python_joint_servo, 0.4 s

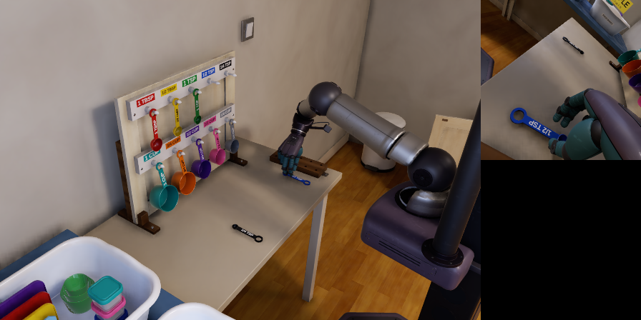R joints -1 75 -45 64 -109 -92 29, 578 -100 36, 0 0 -100, -18 98 0, 24, tips 15 27 125, 24 66 125, 6 66 125, -10 40 66, -22 39 60. Torso joints 650. Base. Camera -231 987 904, 60 -60 -52, -70 -71 1
arm.servo_j([-0.021, 1.304, -0.780, 1.109, -1.898, -1.606, 0.512])
arm.gripper.move(0.024)
arm.move_thumb(0.015, 0.027, 0.125)
arm.move_index(0.024, 0.066, 0.125)
arm.move_middle(0.006, 0.066, 0.125)
arm.move_ring(-0.010, 0.040, 0.066)
arm.move_little(-0.022, 0.039, 0.060)
torso.move(0.650)
base.move(0.000, 0.000, 0.000)

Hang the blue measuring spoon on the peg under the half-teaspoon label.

arm.servo_j([-0.012, 1.342, -0.766, 1.096, -1.884, -1.580, 0.500])
arm.move_ring(-0.010, 0.040, 0.065)
arm.move_little(-0.021, 0.039, 0.059)
